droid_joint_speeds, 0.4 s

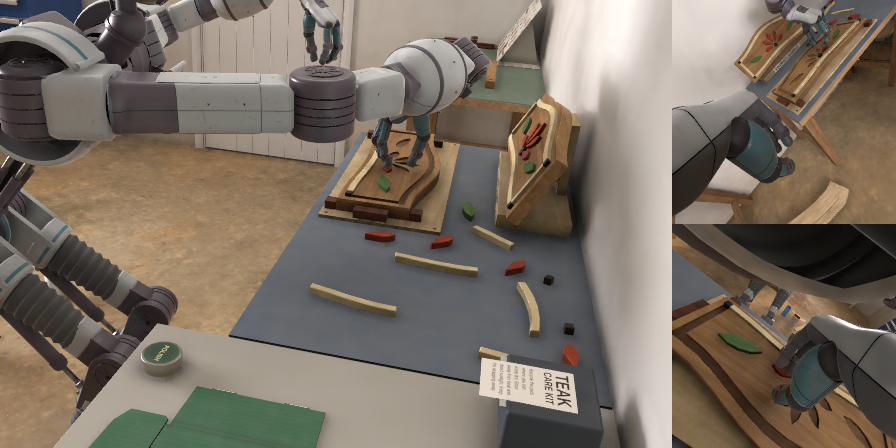R joints 128 -6 -89 53 124 -111 -116, 713 206 68, -1 0 -100, -100 -3 1, 31, tips 21 32 153, 34 84 155, 9 84 155. L joints 147 111 -86 104 110 -84 -34, 454 682 175, 0 0 -100, -86 51 0, 19, tips 21 -38 154, 34 -77 155, 9 -77 155. Torso joints 274. Camera 721 -1272 609, -9 89 -44, 99 12 6

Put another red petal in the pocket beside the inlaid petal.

[0.02, 0.60, 0.05, 0.63, 0.17, 0.44, 0.73, 0.73, 0.000, 0.000, 0.000, 0.000, 0.000, 0.000, 0.000, 0.000, 0.000, 0.00, 0.00, 0.00, 0.00, 0.00, 0.00, 0.00, 0.84, 0.000, 0.000, 0.000, 0.000, 0.000, 0.000, 0.000, 0.000, 0.000, -0.001]
